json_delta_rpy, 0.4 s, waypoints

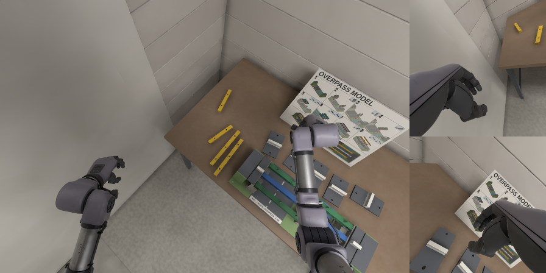R 528 -413 191, -1 0 -100, 87 -50 -1, 32, tips 15 23 125, 23 70 126, 5 71 126, -11 40 66, -27 38 59. L 349 332 208, -1 -1 -100, -100 0 1, 32, tips 15 -23 124, 23 -70 125, 5 -70 125, -11 -40 66, -27 -37 59. Base. Head 0 69. Camera 216 1 935, 36 0 -93, 0 -100 0

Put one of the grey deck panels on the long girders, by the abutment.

{"right": {"position": {"x": 0.9, "y": -1.8, "z": 1.3}, "rotation": {"roll": 0.1, "pitch": -0.2, "yaw": 0.0}, "thumb": {"thumb_x": -0.2, "thumb_y": -0.6, "thumb_z": 0.0}, "index": {"index_x": 0.0, "index_y": 0.6, "index_z": -0.2}, "middle": {"middle_x": 0.0, "middle_y": -0.7, "middle_z": 0.0}, "ring": {"ring_x": -0.2, "ring_y": -0.1, "ring_z": -0.8}, "little": {"little_x": -0.3, "little_y": 0.1, "little_z": -0.4}}, "left": {"position": {"x": 1.0, "y": -1.5, "z": -0.2}, "rotation": {"roll": 0.1, "pitch": 0.0, "yaw": 0.0}, "grip": 0.34, "thumb": {"thumb_x": -0.1, "thumb_y": 0.7, "thumb_z": 0.0}, "index": {"index_x": 0.1, "index_y": 0.0, "index_z": 0.0}, "ring": {"ring_x": -0.2, "ring_y": 0.0, "ring_z": 0.1}, "little": {"little_x": -0.4, "little_y": -0.6, "little_z": 0.2}}, "base": {"forward": -26.4, "left": 18.1, "turn_left": 3.9}, "head": {"pan": -0.1, "tilt": 0.0}}
